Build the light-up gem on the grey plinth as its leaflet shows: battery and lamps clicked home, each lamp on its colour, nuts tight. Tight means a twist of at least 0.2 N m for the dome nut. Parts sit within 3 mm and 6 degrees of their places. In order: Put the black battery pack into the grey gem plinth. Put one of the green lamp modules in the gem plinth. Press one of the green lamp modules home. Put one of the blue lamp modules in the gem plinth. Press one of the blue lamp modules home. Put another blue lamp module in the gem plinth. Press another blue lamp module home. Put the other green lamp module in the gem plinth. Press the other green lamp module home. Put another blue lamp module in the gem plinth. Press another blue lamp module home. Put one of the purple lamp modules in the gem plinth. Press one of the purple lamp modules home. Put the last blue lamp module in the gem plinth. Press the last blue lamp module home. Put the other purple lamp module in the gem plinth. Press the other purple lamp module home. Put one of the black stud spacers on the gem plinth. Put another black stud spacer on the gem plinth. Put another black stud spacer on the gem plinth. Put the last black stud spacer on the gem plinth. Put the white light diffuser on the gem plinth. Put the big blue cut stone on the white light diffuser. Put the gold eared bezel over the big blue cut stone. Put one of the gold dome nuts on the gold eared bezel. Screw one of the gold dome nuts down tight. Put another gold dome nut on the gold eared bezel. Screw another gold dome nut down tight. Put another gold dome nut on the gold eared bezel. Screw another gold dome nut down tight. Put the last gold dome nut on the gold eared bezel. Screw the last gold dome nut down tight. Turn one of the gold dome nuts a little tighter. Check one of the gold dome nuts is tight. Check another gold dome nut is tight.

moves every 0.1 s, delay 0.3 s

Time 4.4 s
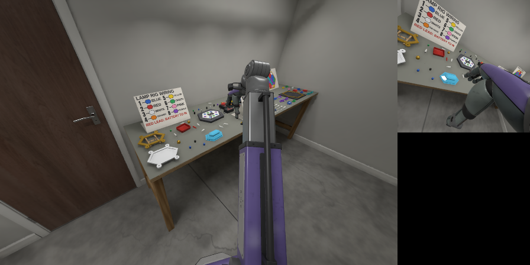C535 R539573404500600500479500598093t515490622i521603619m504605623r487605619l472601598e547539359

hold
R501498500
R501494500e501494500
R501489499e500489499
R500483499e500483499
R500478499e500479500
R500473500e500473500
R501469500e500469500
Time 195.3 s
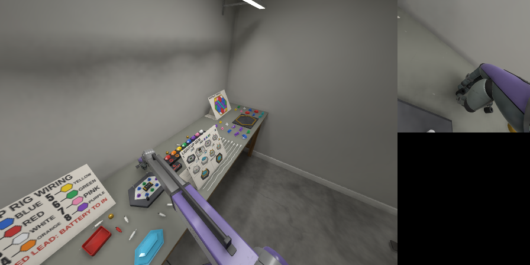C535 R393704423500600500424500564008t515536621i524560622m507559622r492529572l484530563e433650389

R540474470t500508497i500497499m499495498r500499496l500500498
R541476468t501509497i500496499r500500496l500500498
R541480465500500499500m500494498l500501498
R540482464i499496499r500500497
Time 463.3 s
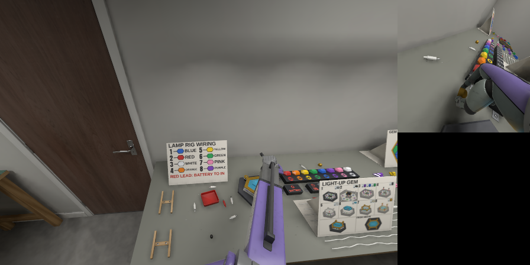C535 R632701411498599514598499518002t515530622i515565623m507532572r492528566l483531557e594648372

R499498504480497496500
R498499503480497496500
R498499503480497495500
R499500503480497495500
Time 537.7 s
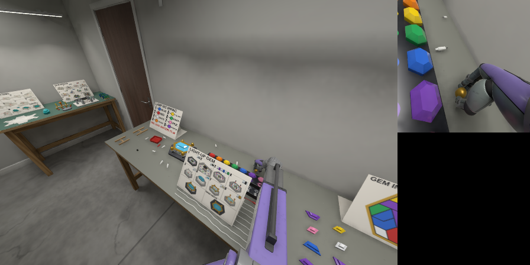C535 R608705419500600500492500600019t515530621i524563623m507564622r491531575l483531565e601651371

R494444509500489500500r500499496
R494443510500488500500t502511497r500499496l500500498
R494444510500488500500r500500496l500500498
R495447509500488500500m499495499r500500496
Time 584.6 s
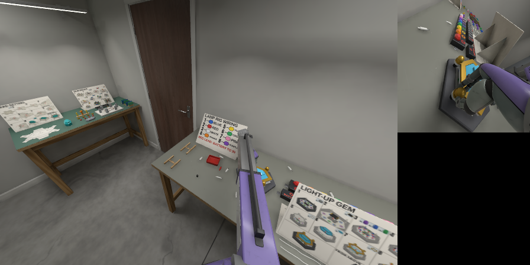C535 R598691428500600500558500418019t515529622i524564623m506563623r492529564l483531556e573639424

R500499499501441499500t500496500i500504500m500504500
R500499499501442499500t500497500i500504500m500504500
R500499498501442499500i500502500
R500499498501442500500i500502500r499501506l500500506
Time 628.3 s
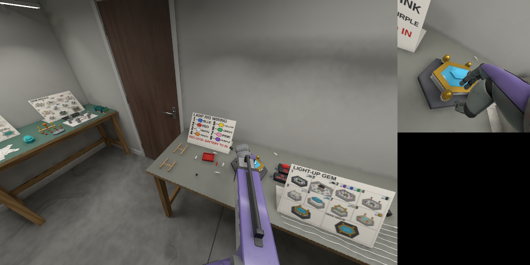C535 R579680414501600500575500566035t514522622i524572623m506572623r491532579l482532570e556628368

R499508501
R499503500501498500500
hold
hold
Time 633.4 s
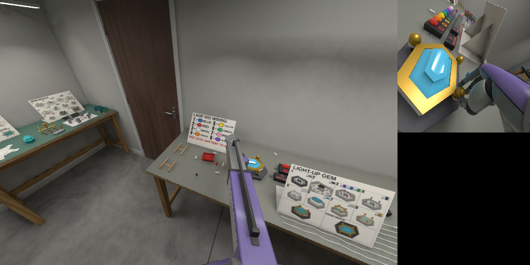C535 R577691416500600500575499434015t508533620i526566623m500561622r492528566l483531557e551638407

R500499498501439500500t506492502m503506500r500500503l500501506
R500499499501439500500t505496502i499503500m504503501r499503506l500501509
R500498499501438500500t503499501i499500500m504501500r499502506
R500498499502439500500i499498500m503500500r499502505l499501504
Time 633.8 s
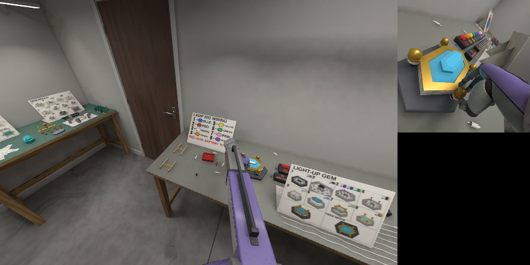C535 R577691417499600499599500486025t509528620i525569623m500567622r492528569l483531560e547638392

R501498499502451500500t501501500r500501503l500501502
R501498499502473499500l500501502
R501498500502490500500
hold
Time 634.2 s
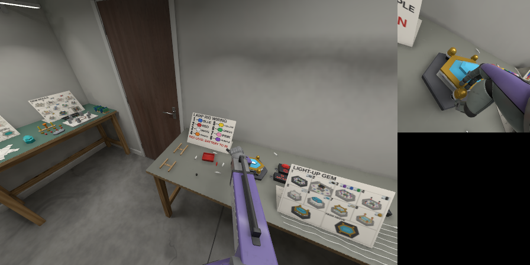C535 R577691417499600498578502562032t514524622i524572623m505571623r491530576l482532568e553638373

Rl500500501
Rt501501500m500499500l500500502
Rt501505500i500497500m500496500
Rt500508500i500493500m500492500
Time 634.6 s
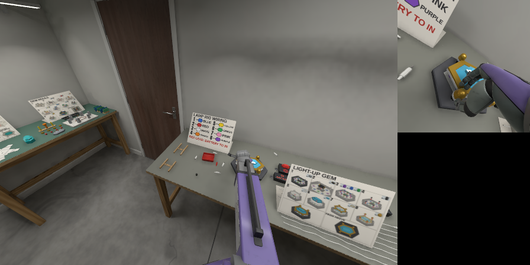C535 R577691417500600500561500579031t514525622i524570623m506570623r491531578l482533569e558638368

Rt500511500i500491500m500490500
Rt500503500i500491499m500496500
Rt501512495i499497499m500495497r500500498l501500499
R500500499t503525488i498492497m500488493r500499496l501499496
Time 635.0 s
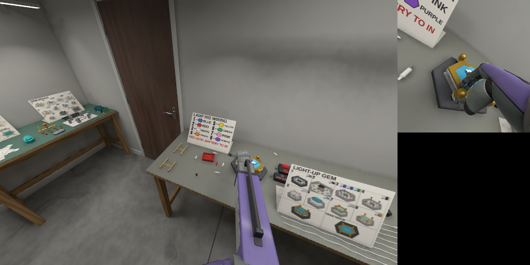C535 R577691417500600500561500579022t515529622i524566623m506566623r492531578l482532570e558638368

Rt504528487i498492497m500486493l502499496
Rt503523490m499487495r500499496l502499496
R501499500500502500500t502523490i499490497m499485494r500499496l502500496
R501500500500505500500r500499496l501499496
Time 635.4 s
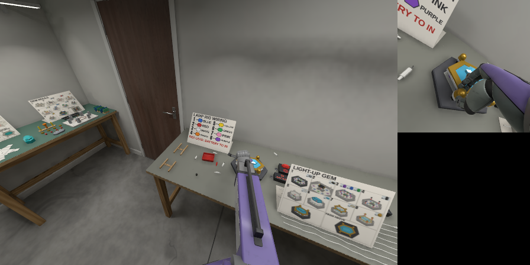C535 R577691417500600500561500579017t515532621i523563622m506565622r492531576l482532568e558638368

R501500500500519500500t503526488i498489497m500483493r500499496l501499496
R501500500500534500500t504530486i497488497m499482492r500499496l500499496
R501500499499545500500t504532484i497487496m499479491r500499496
R501500498499550500500m499478490r500499496l500500498
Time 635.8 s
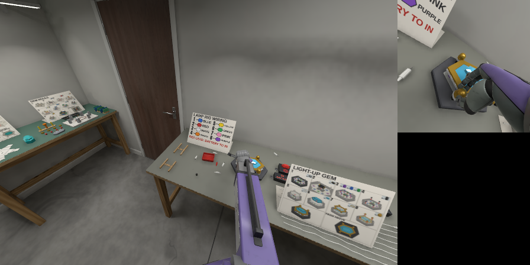C535 R577691417500600500565500576016t515532621i524562622m506565623r492530572l484531563e557638368

R502500497499551499500m499477489r500499496l501501498
R501500497499551499500t509530484m497476488r500500496
R501500496499551500500t513530484i498491497m496475487l500501499
R501501495499551500500
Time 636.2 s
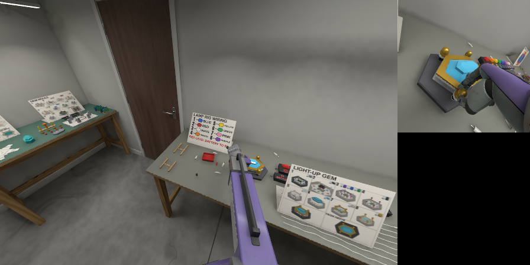C535 R577691417499600500596501529014t510534620i524560622m509567624r492528568l483530559e550637378

R501501495499551500500t515529485m499474487r500500497
R501503496498548500500i497491497m505481491
R500503497498533501500i496487495m503483492
R500503500499515501500
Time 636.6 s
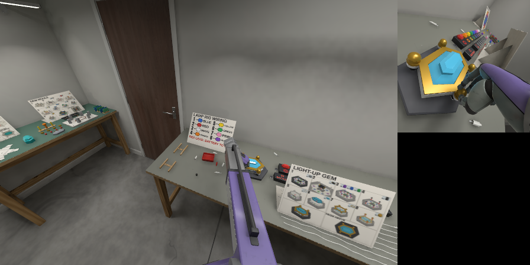C535 R577690417500600501593500464009t511536619i525559621m500561621r492529565l483531557e547637396

hold
Rt512530484i495484494m502487493l501500500
hold
Rt506516494i498491498m501494498r500500499
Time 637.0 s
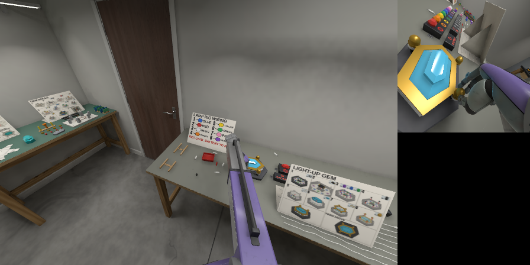C535 R577690417501600500574500433010t511535620i525562622m503559620r492528564l483531557e551637408

Rt499500500i501499500m498499500r500500501l500500501
R501504501500498501500m497500500r500500501
R501504501500496501500t499500500i501499500m498501500r499500500
R500503500500483500500t500500499i501499499m499502500r500500499
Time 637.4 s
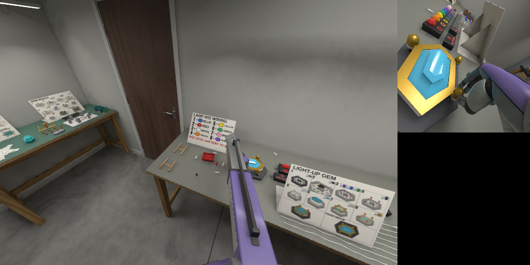C535 R577690417500600500574499432012t513535620i524564622m505559620r492528564l483531556e551638408

R500502500500464500500t500500499i500500499
R500502500500448500500t501496499i500503499m500507501r500501500
R500501500501440500500t502491501i499507501m500510502r499501506l499501504
R500500499501439500500t504490502i498509501m503511502l500500506
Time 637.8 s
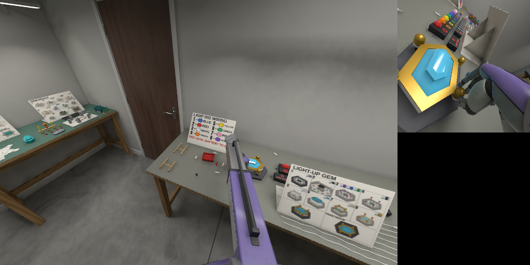C535 R577690417500600499582499443016t511532620i526566622m502560620r492528565l483531557e550638406

R500499498501439500500t503494502i498505501m504510502r500500504l500500510
R500499498501439500500t502499501i499501500m503502501r500501504l500500506
R500499499501439500500i500498500m502497500r500501503l500501504
R501498499502451500500i500497500r500501503l500502504
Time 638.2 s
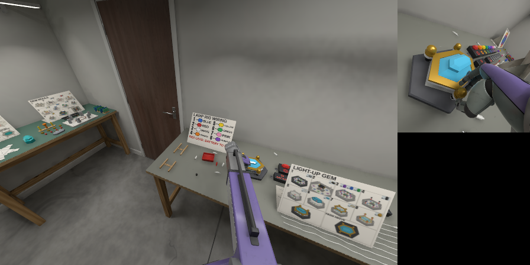C535 R577691417500600499600500506031t513525621i525572623m503570622r492529569l482532560e547638387

R501497499502473500500t500501500r500501503l500501502
Rr499501503l500501502
R500499500501498500500r499501503l500500502
hold
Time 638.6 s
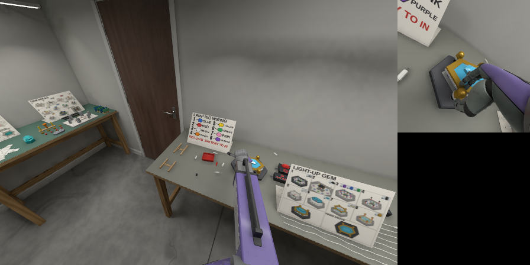C535 R577691417500600499564500577032t515524622i524571623m507571623r492530575l482532567e556638370

hold
Rt500502500i500498500m500498500l501500502
Rt500505500i500494500m500495500
Rt500508500i500491500m500492500
Rt500510500m500490500
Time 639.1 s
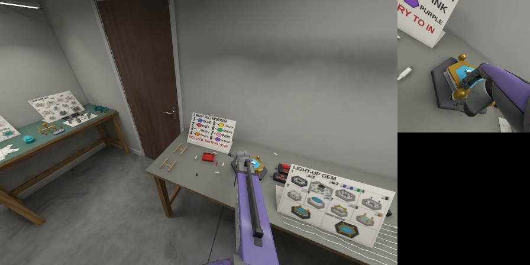C535 R577691417501600500561500579031t515524622i524571623m507570623r491531578l482532570e558638368

Rt500501500i500494499m499500500
R500500499t501506497i499497499m499496498r500500499
Rt502521492i498491498m499489495r500499496l501500497
Rt504532485i497485496m499482492l501499496
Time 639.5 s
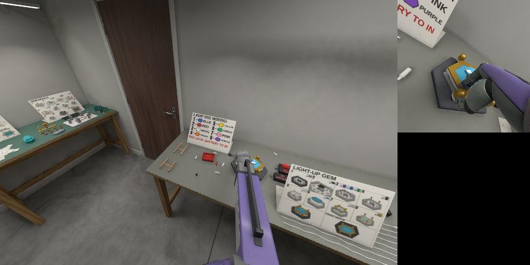C535 R577691417500600500561500579020t515529623i524563623m507565624r491532579l482532571e558638368

Rt503525489i498487496m500486494r500499496l502499496
R501499499500501500500t503525490m500485494r500499496l502499496
R501500499500505500500r500499496l501499496
R500500500500519500500r500499496l501499496
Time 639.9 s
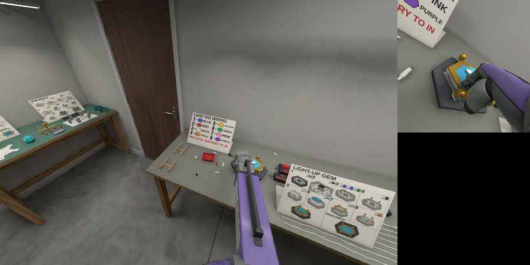C535 R577691417500600500561500579016t515532621i524561623m505565623r491531576l482532567e558638368

R500500499499535500500t503528487i497487496m499483492r500499496l501499496
R501500499499545500500t503526489i497488497m499483493r500499496l501500497
R501499498500549500500t504527487i497487496m499480491r500499496l500500497
R502499498500550500500t507530485i497485495m499477489r500499496
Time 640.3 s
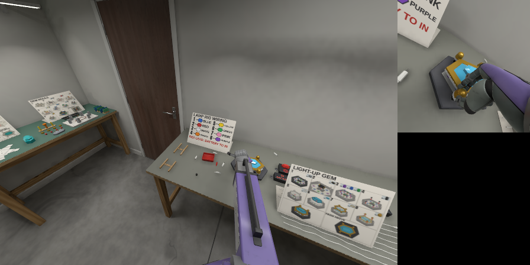C535 R577691417500600500572500569015t515532621i524561622m506565623r491530572l484530562e556638369

R501499497499551500500t510532483i497484494m499476488r500499496l500501498
R501499496499551500500i497486495m499475487r500500496
R501499496499551499500t516530484r500500496l500501499
R501499496499551500500
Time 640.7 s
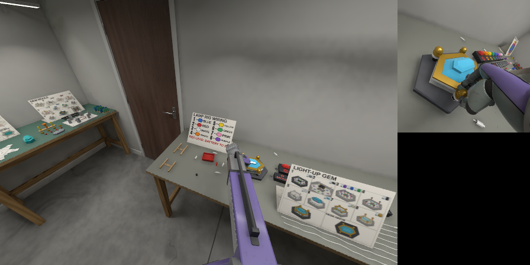C535 R577691417499600501598500521014t508534621i524558622m506567624r492529569l483530559e548638382

R500499496498548500500
R499499496498533501500t521529485m497474487r500501497
Rt522527486i496492497m497478490
R498502496499504501500t521523489i496494498m497481491
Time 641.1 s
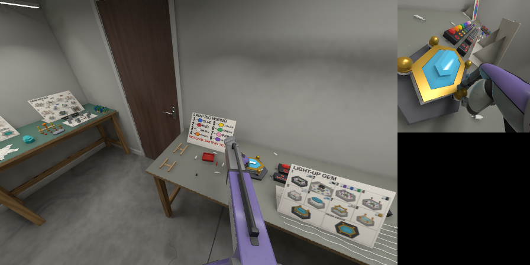C535 R577691417500600501586500449010t504537619i526555621m508567624r492528565l483531556e548638400

Rt521520491i496496498m497482492
Rt505523489i496491497m500485494
Rt492507498i499496499m500493498r500500499
R495503498500501501500t488487505i501501500m500503501r500500501l501500500
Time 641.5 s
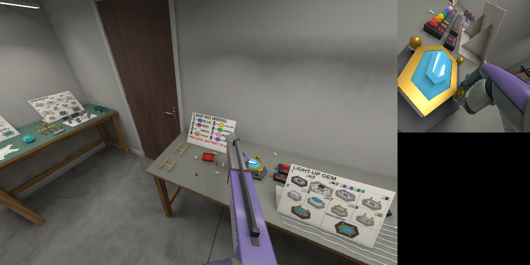C535 R577690417501600500574499433010t518536620i525557622m506565623r492529564l483531556e551637408

Rt488486506m500504501r499500500l501500500
Rt488485506i501501500m500504501r500500499l499500500
R495498498t488485506i501501500m500503500r500500499l499500500
R495491498500498501500t488484506i501501500m500503500
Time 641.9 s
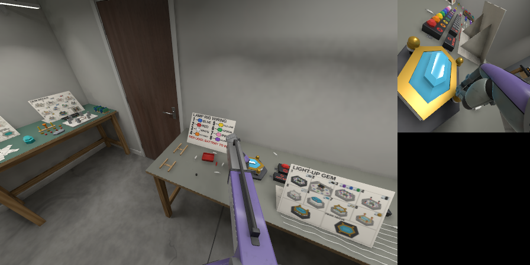C535 R578690417501600500573499432000t527548615i524559622m506563622r492529565l483531556e551638408

R498483500500494501500t485477506i501504500m500505500r500500501l501500501
R505477503500488501500t485476503i501510501m500508500r500501507l501499505
R511479507500482501500t496487501i499510501m500505500r500501506l501499508
R514485508500480500500t501497501m500502500l500500506
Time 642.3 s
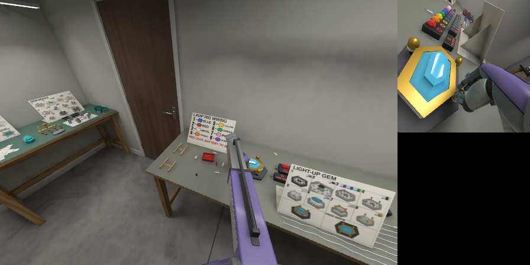C535 R577688417501600500574499432013t519536620i525560622m506568623r492529564l482531556e551637408

R514490509500479500500t504503500i498504500m500499500r500500505l500501505
R514493508500479500500i499502500r499500505l499502508
R514495508500479500500r499500505
R514496508501479500500r500501503
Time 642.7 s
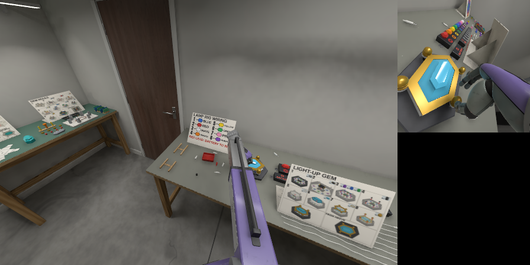C535 R581681420500600500587500451036t513521622i525570623m506573623r492530571l483530563e552630406

R514496509501479500500r500501502
R514496508501478499500r500501501
R514496508500479499500
R514496508501479500500
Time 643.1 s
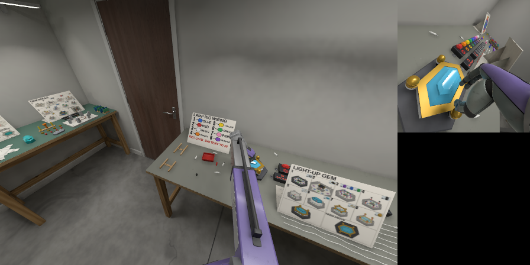C535 R587679423499600499597500477034t515523622i524572623m506573623r491530577l482532569e555628402

R514497508501479500500l501500501
R515497508501479500500
R514498508501479500500
R514498508501479500500
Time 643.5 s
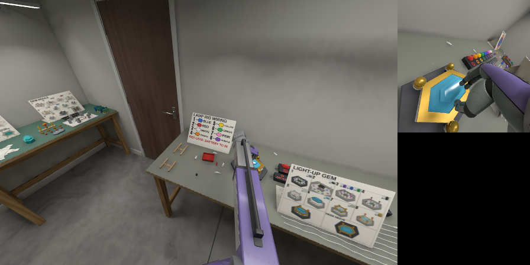C535 R592678427500600499600500505034t515523622i524572623m506573623r491531578l482532570e559627398

R515499508501479500500
R515498508501479500500
R515499508500479500500
R514499508501479500500
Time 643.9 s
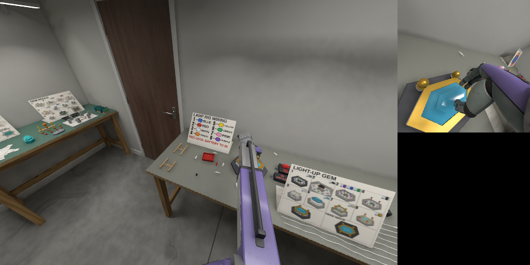C535 R597678430500600499595500533034t515523622i524572623m506573623r491531578l482532570e566627394

R515500508501479500500
R514500507501479500500
R515500507500479500500
R514501508500479500500
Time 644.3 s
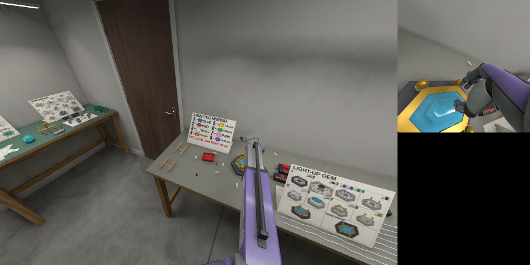C535 R603678434500600499582500558034t515523622i524572623m506573623r491531578l482532570e574627391

R515501508501479500500
R515502508501479501500
R515503507501480501500
R515506507500480500500
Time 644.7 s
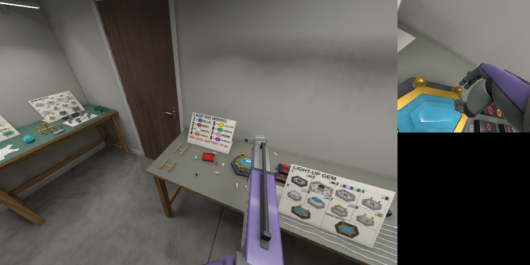C535 R608678437500600499562501578034t515523622i524572623m506573623r491531578l482532570e584627390

R512508506500483500500
R509511504500488500500
R504510502501493500500
hold
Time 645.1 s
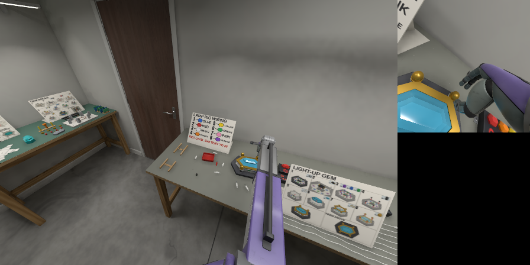C535 R613680440500600499542500591034t515523622i524572623m506573623r491531578l482532570e595629390

hold
R500499499
hold
hold
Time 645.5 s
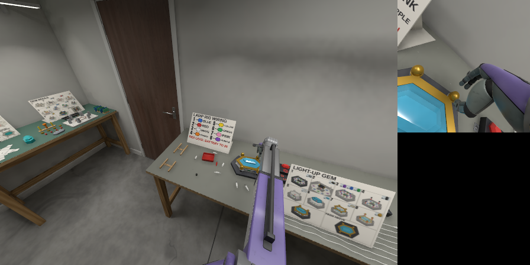C535 R616683441500600500530500595034t515523622i524572623m506573623r491531578l482532570e600632391

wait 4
R499503499
R498508499
R498513500
R498514500
R499513499
R500510499
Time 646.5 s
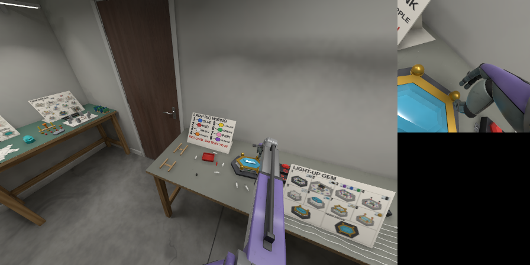C535 R616685441500600500531500595034t515523622i524572623m506573623r491531578l482532570e599633391

R500506499
hold
hold
hold
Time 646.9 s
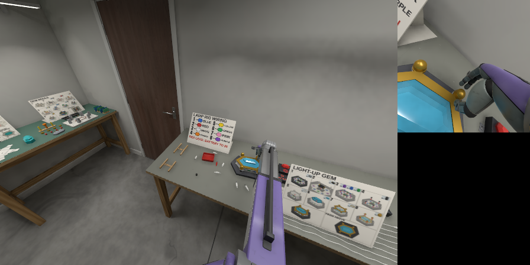C535 R615690441500600500531500595034t515523622i524572623m506573623r491531578l482532570e599638391

hold
Rt500501500i500499500m500499500
Rt500505500i500496500m500495500
R500499499500501500500t500508500i500493500m500492500
R500499499500505500500t500510500i500490500m500490500
R500500499500519501500t500510500i500490499m500490500
R499500499499534500500t501506497i499498499m500497498r500500498l500500499
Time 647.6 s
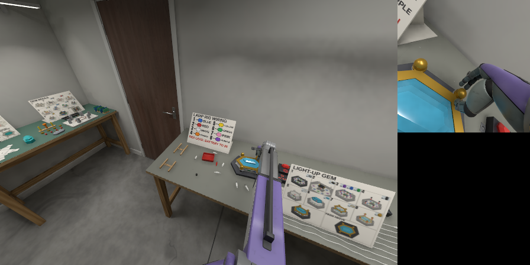C535 R615691441500600500531500595029t515525622i524569623m506570623r491531578l482532570e599638391

R499500500499545500500t502518492i498494498m500491495r500499496l501500497
R499499499500549499500t505529485i497488496m499483491l502499496
R500498499500550499500t505530485i498485495m499480490r500499496l502499496
R500498499500550499500r500499496l502500496
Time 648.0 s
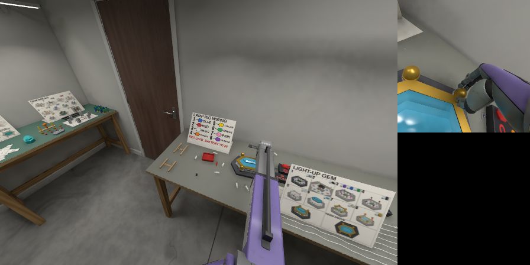C535 R615691441499600499557501582019t514531622i524563623m506567624r491531578l482532570e594638393

R501498499499550499500t509530485i497483495m499478490r500499496l501499496
R501498498499550499500t511530485m499477490r500499496l501499496
R501498498499551500500t513530485r500499496l501499496
R501498497499548500500i495486495m499477489r500499496
